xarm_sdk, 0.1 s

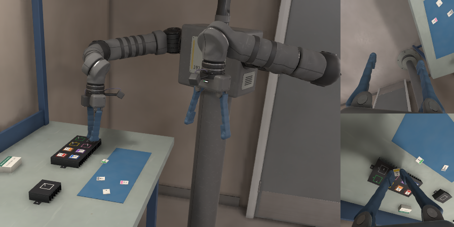R 607 -131 915, 9 2 -100, 32 94 5, 16. L 529 296 1058, 0 0 -100, -11 -99 0, 124. Camera 1306 779 1404, -74 -59 -32, -64 77 6
right.set_servo_cartesian([606.8, -131.5, 914.8, 177.1, 4.2, 160.9])
right.set_gripper_position(109)
left.set_servo_cartesian([529.0, 296.2, 1058.2, 180.0, 0.0, -6.1])
left.set_gripper_position(850)

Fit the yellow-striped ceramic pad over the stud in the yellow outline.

right.set_servo_cartesian([634.6, -171.1, 914.7, 177.0, 5.6, 133.8])
right.set_gripper_position(77)
